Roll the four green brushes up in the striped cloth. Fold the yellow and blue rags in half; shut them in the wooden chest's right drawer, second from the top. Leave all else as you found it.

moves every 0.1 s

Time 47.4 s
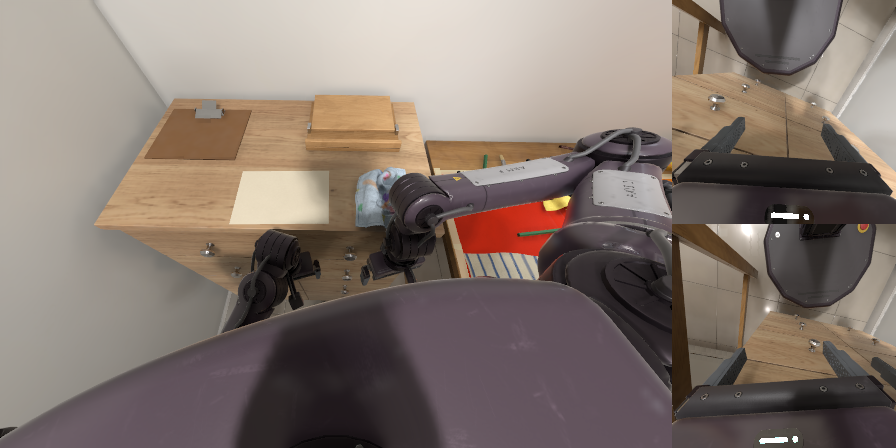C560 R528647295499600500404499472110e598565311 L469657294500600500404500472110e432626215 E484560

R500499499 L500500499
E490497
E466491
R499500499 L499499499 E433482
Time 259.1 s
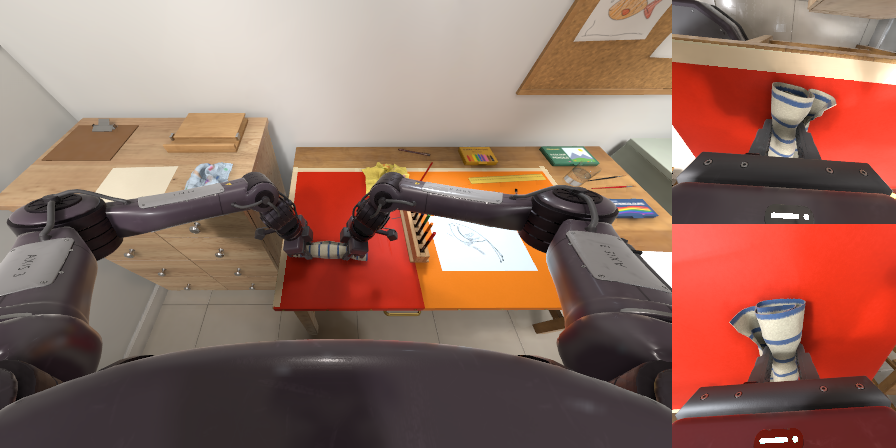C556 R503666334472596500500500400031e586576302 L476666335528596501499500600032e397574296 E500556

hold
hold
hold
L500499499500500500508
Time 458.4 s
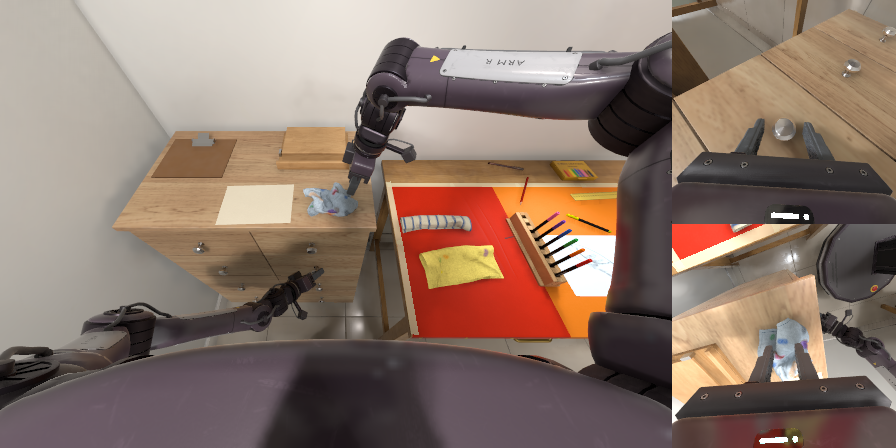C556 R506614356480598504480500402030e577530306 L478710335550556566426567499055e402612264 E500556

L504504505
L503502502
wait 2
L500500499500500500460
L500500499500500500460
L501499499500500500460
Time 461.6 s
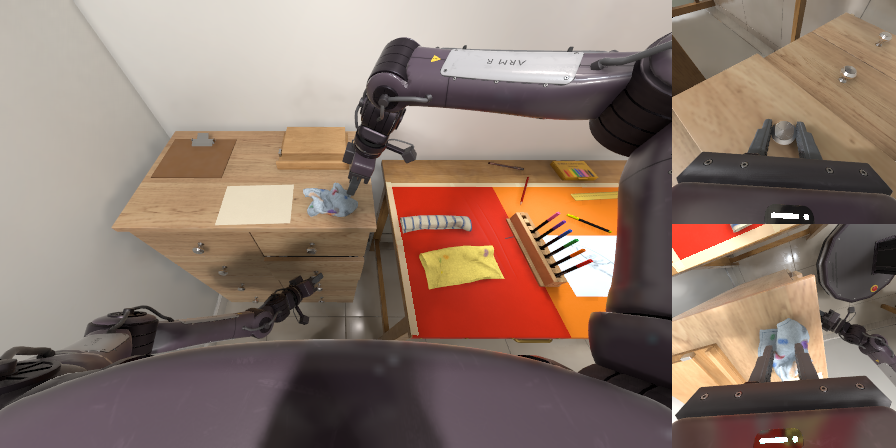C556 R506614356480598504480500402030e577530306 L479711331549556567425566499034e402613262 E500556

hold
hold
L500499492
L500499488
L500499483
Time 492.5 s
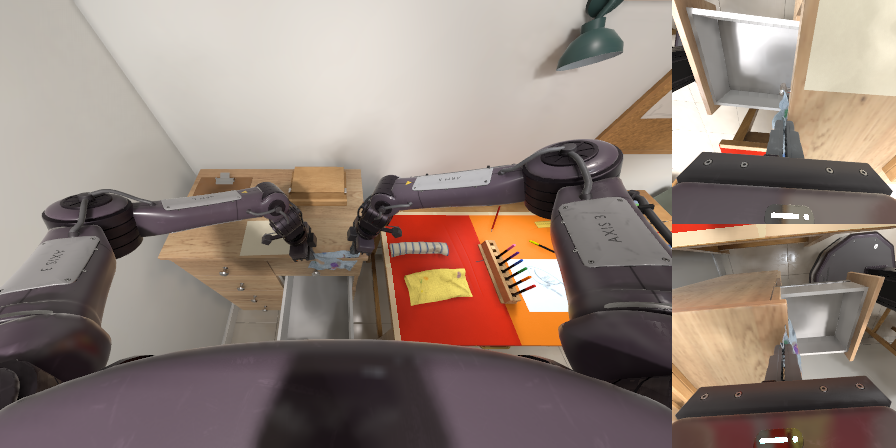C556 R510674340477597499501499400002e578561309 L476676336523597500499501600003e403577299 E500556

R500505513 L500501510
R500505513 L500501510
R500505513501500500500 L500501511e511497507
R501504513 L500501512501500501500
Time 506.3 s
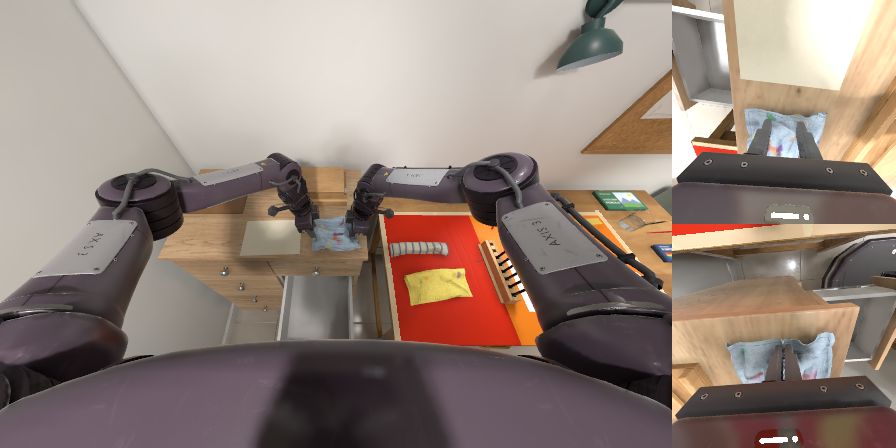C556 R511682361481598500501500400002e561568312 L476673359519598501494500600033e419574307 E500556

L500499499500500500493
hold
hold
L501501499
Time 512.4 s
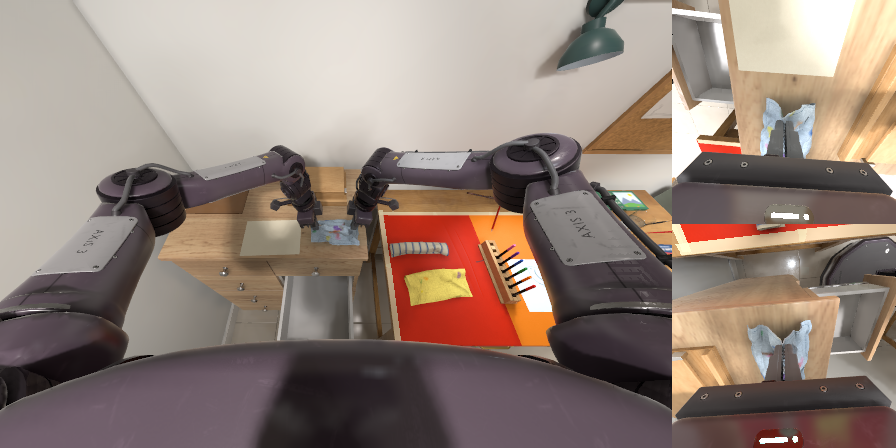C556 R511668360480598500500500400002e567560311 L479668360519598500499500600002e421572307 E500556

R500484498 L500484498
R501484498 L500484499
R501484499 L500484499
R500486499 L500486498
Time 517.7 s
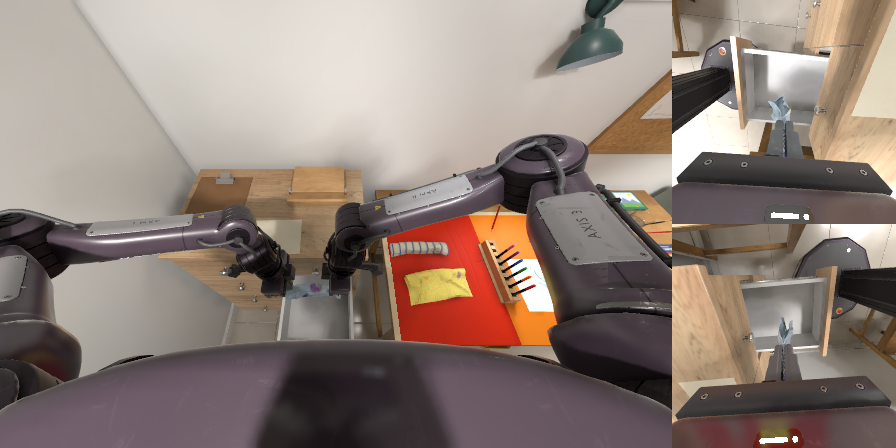C556 R495666306487599500501500400002e569561312 L462666305514599501499499600002e386572286 E500556

R497517483 L497517483499500502500
R498515488500500499500 L499516487
R500513492500500499500 L500513491500500502500
R501510494 L501509495
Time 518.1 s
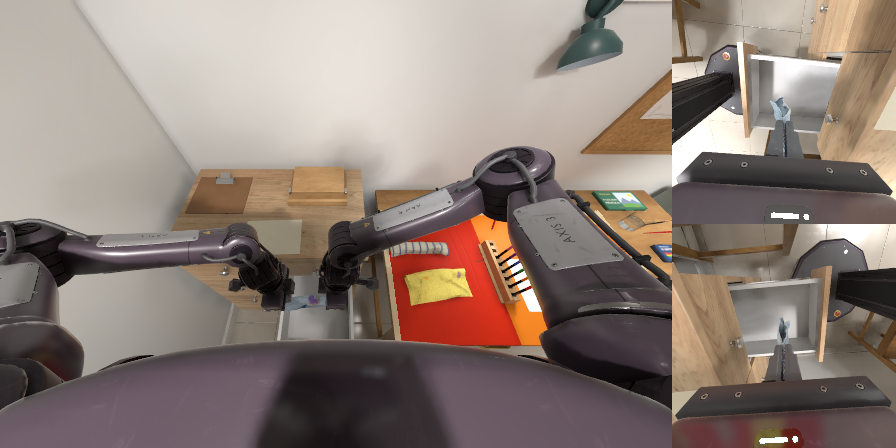C556 R493674300489599499501500400002e564566312 L461674300511599500499500600002e386576285 E500556

R502505497500500499500 L501505497e503500503
hold
hold
hold
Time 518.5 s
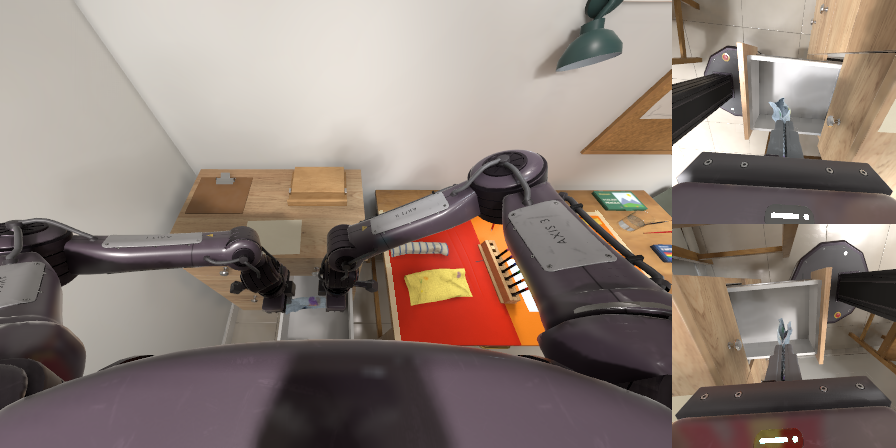C556 R493675299490599499501500400002e563567312 L461675299511599500499500600002e387576285 E500556

hold
hold
L502499500
hold
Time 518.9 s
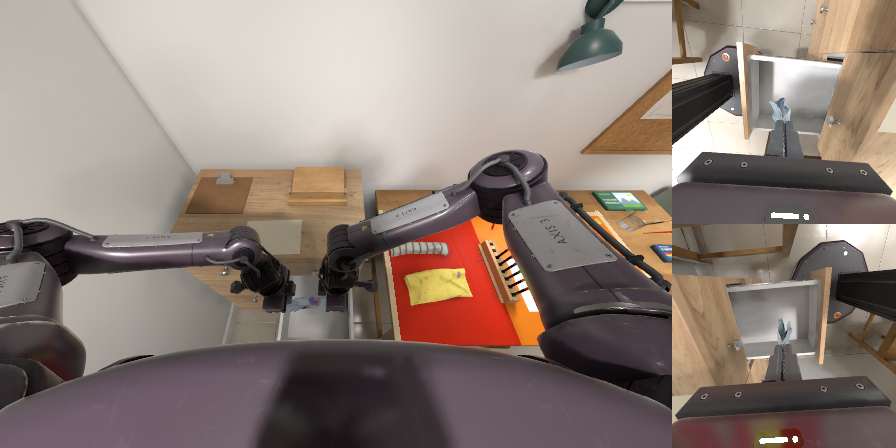C556 R493675299490599499501499400002e563567312 L461675299511599500499500600002e387576286 E500556

hold
L501499499
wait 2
R501502499 L501501499
R501506499e500505500 L501506499e501507501
R500510498e500510501 L501511499e501512501
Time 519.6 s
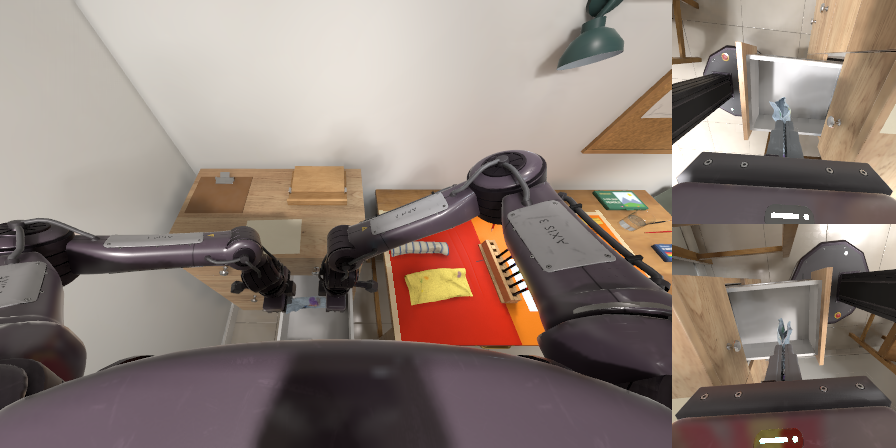C556 R493676299490599499501500400002e562566312 L461676299511599500499500600002e387575286 E500556

R500514499e500515500 L501514499e500516501
R501517499e501518500 L501517499e501518501
R501521499e500521500 L501521499e501520501
R501525499e499523499 L501525499e502522501
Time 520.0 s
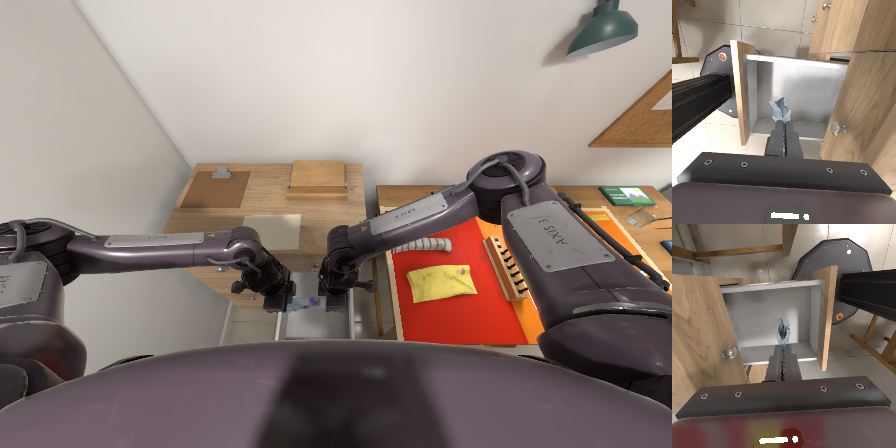C556 R493676299490599499501499400002e562566312 L461676299511599500499500600002e387575286 E500556

R501521499e500521500 L501521498e501521501
R501519499e501519500 L501518499e500520501
R501520499e500521500 L500520499e501521501
R501521499e500521500 L500521499e501521501
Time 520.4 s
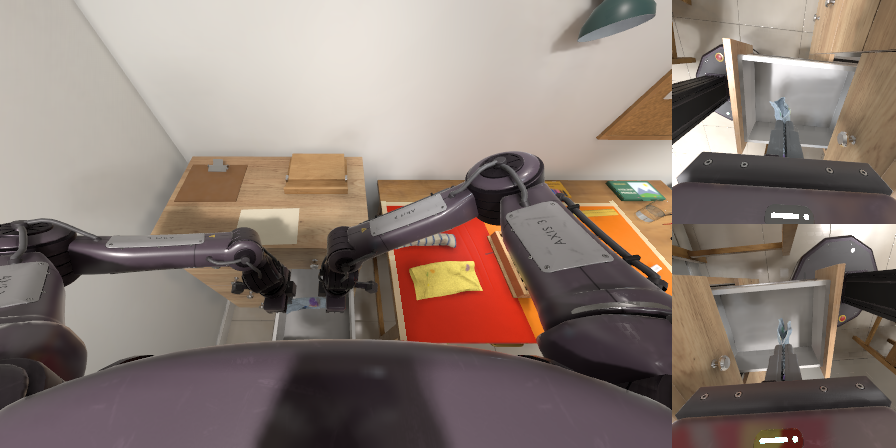C556 R493677299490599499501499400002e562567312 L461677299511599500499500600002e387575286 E500556

R501520500e500521500 L501520499e501521500
R501518500e501519500 L501519499e501520500
R501518499e501518500 L501518499e501519501
R501518499e500518500 L501517499e501518501
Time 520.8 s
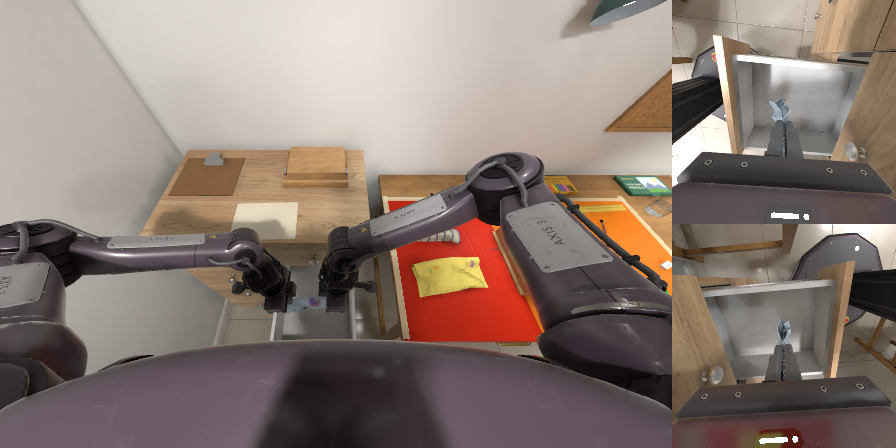C556 R493677299490599499501499400002e562567312 L461677299511599500499500600002e387576286 E500556

R500517499e500518500 L501517499e501518501
R500517499e500518500 L501517499e501518501
R501518499e500518500 L501517499e501518501
R501516499e501517500 L500516499e500517501
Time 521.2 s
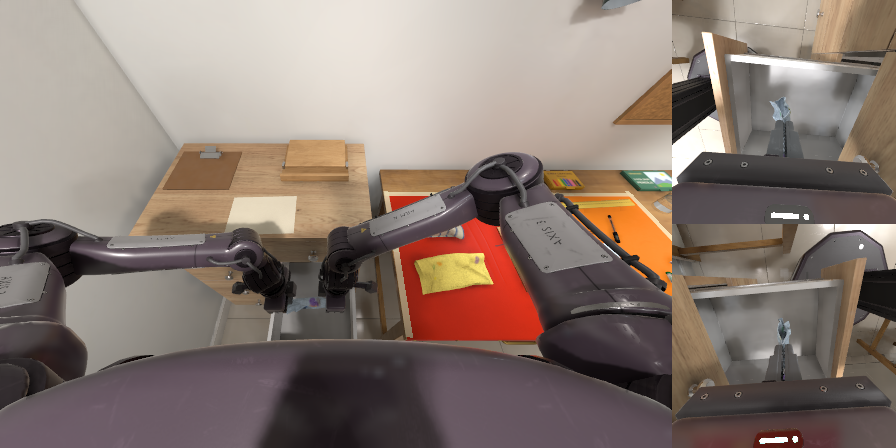C556 R493677299490599499501499400002e562567312 L461677299511599500499500600002e387576286 E500556

R501517499e501518500 L500518499e500519501
R501520499e500520500 L501520499e501521501
R501519499e500520500 L501519499e501520501
R501518500e501519500 L501518499e501519501
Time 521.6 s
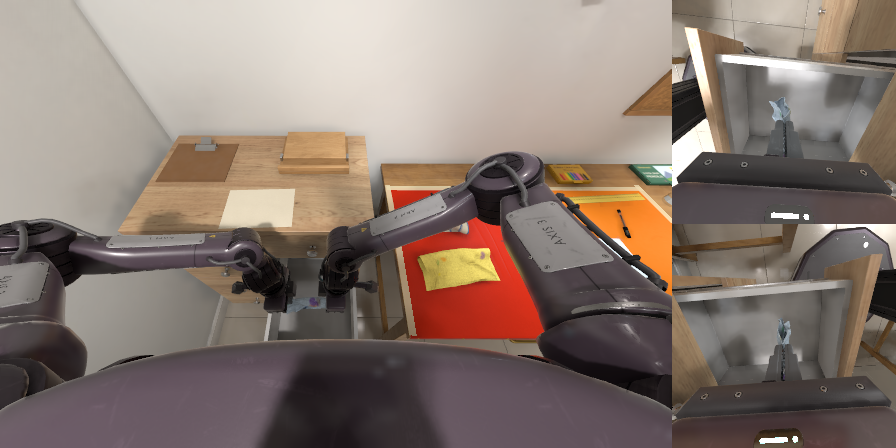C556 R493677299490599499501499400002e562567312 L461677299511599500499500600002e387575286 E500556

R501519500e500519500 L500518499e501520500
R500519499e500520500 L500519499e500520500
R500519499e500520500 L501520499e501520501
R501518499e501519500 L501518500e501519501
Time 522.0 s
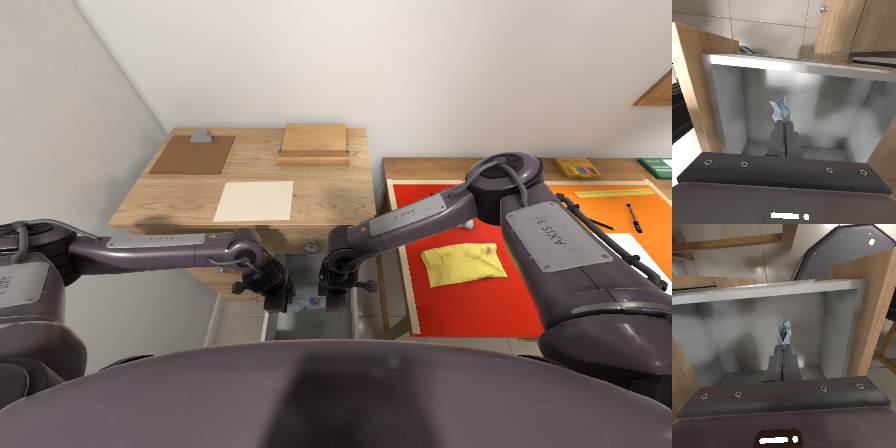C556 R493677300490599499501499400002e562567312 L461677299511599500499500600002e387576286 E500556

R501518499e501518500 L501517499e500518501
R501518499e500518500 L501517499e500518501
R501518499e500518500 L501517499e500519501
R500517499e501518500 L500517500e500519501
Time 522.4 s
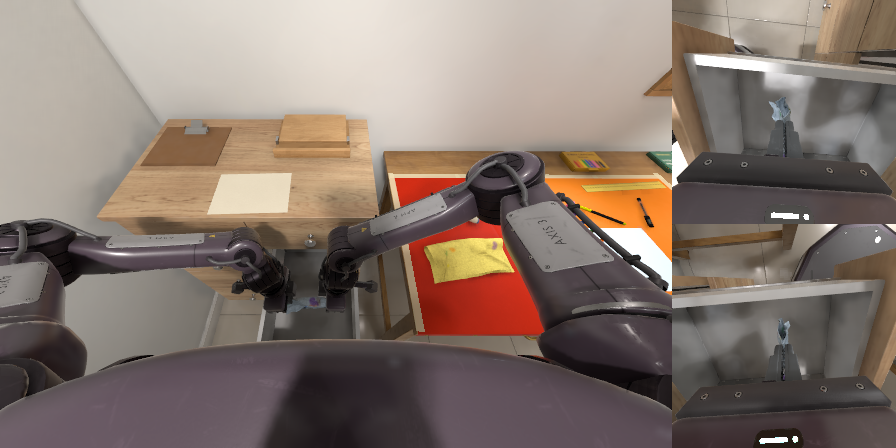C556 R493677299490599499501499400002e562567312 L461676299511599500499500600002e387575286 E500556

R500514499e501517500 L500514500e500518501
R501510500e501512500 L501510499e500514501
R501505499e501507500 L501506499e500508501
hold
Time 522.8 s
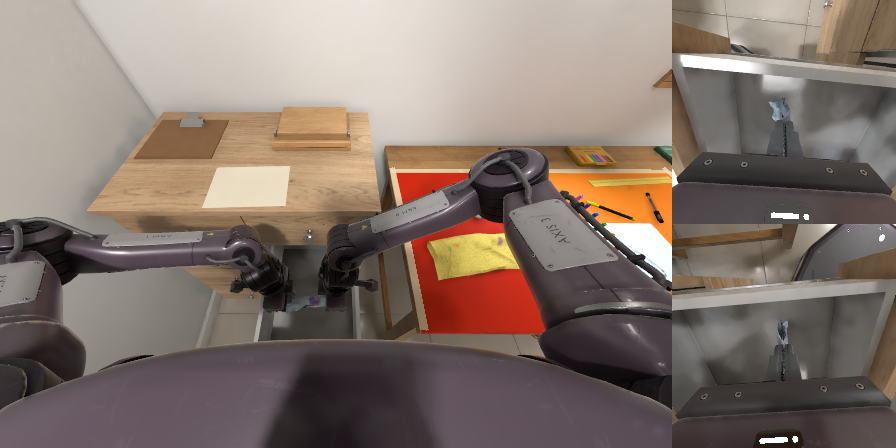C556 R493675299490599499501499400002e562566312 L461675299511599500499500600002e387575286 E500556

hold
hold
hold
hold
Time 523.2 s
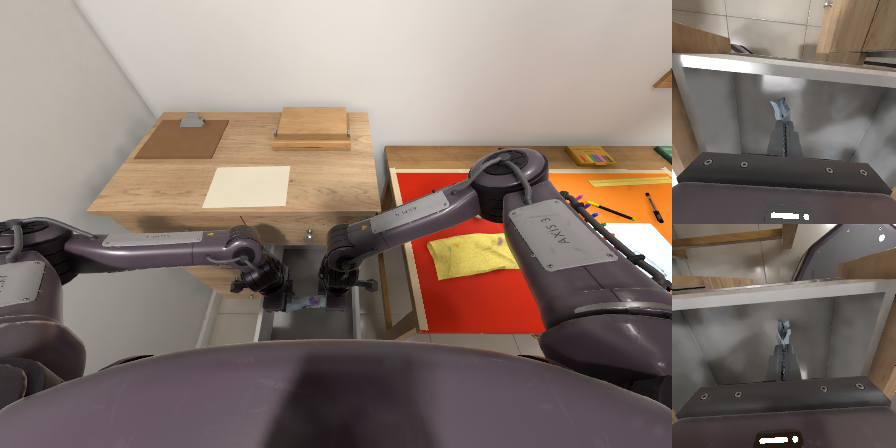C556 R493675300490599499501499400002e562567312 L461675299511599500499500600002e387576286 E500556

hold
hold
hold
hold
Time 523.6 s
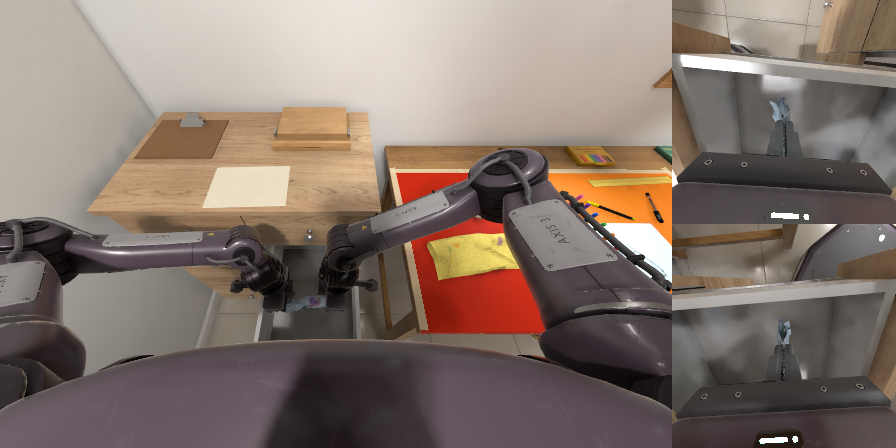C556 R493675299490599499501499400002e562567312 L461675299511599500499500600002e387576286 E500556

hold
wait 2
R501502499 L500501499
R501504499 L500504499
R500507499 L500506499
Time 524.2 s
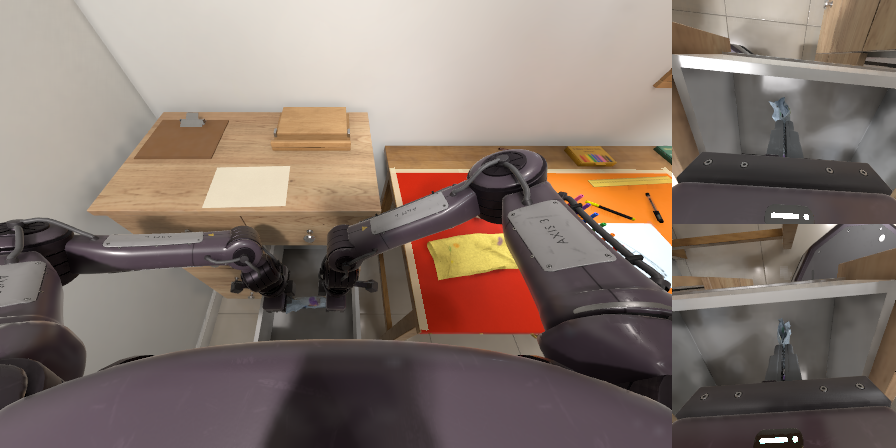C556 R493676299490599499501499400002e562567312 L461676299511599500499500600002e387576286 E500556

R500509499 L501508499
R501510500501500501500 L500511498
R501512500 L500512498
R501513500 L500512500
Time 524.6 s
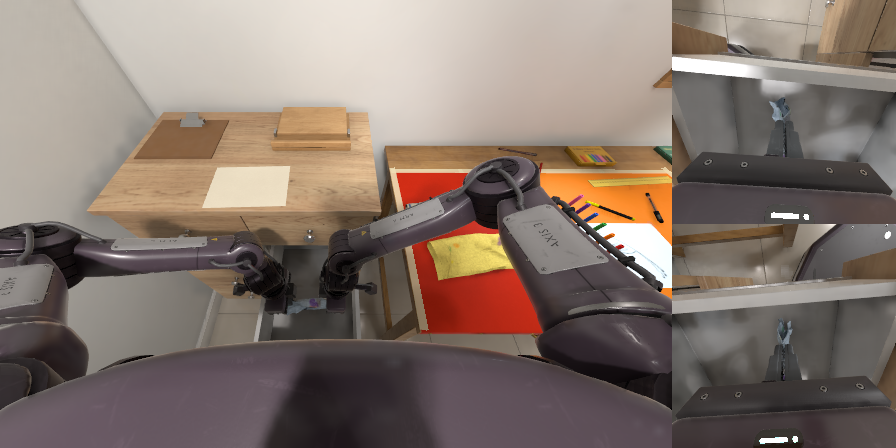C556 R493681299489599500501500400002e562571312 L461681299511599500499500600002e388578286 E500556

R501512501 L500512502
R501511503 L500511504
R501511505 L501510505
R501510507 L501510506
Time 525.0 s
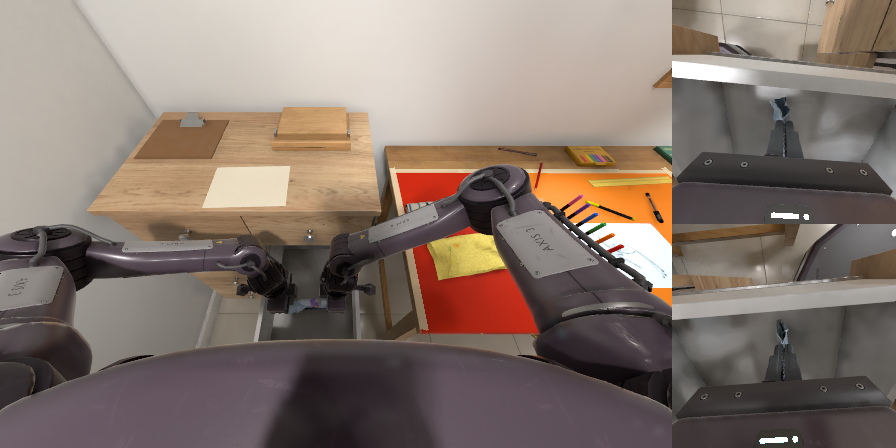C556 R493686301489599500501500400002e561574311 L461686301511599500499500600002e389580286 E500556

R500509508 L501509507501500501500
R500509509501500500500e494502500 L501508509
R501509509 L500509510
R501508510501500500500 L500509510
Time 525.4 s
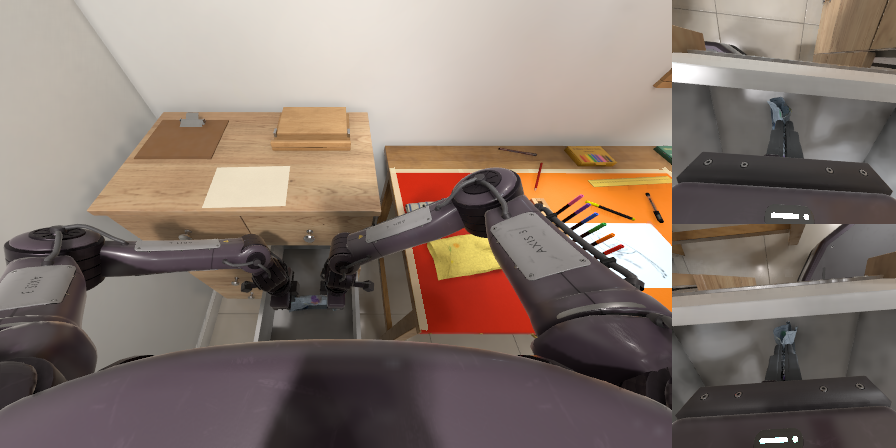C556 R493691305489599501501501400002e559575311 L461690305510599501499499600002e392582287 E500556

R500508510501500500500 L500508510501500500500
R500508510502500500500 L501508510502500500500
R501508510 L501508510502500500500
R501508510502500500500 L500508509502500500500
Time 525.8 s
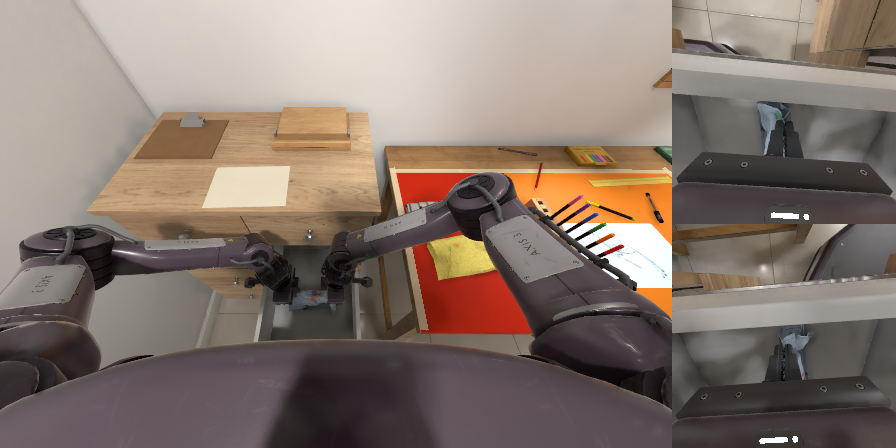C556 R493694310490599502501503400002e558577310 L461694310510599503499497600002e394584288 E500556

R501508510502500500500 L501507510502500500500
R500508511502500500500 L500507511502500500500e507501505
R501508511503500501500e499508497 L500507511502500500500
R501507511503500501500e503510496 L500507511503500500500
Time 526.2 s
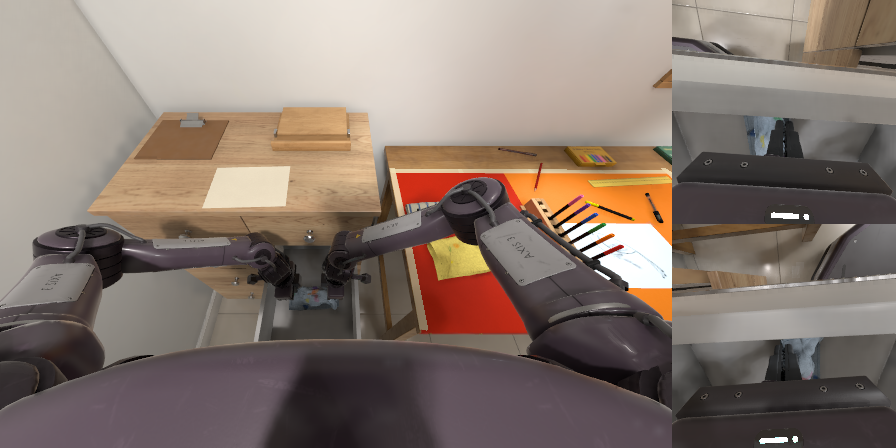C556 R493699315489599506501506400002e557580309 L461698315510599505499495600002e396585290 E500556

R501506511503500500500e500509497 L501507510503500500500
R501505510503500500500e498506498 L501506510503500500500
R500504508503500500500 L500504509503500500500
R500503506 L500502506
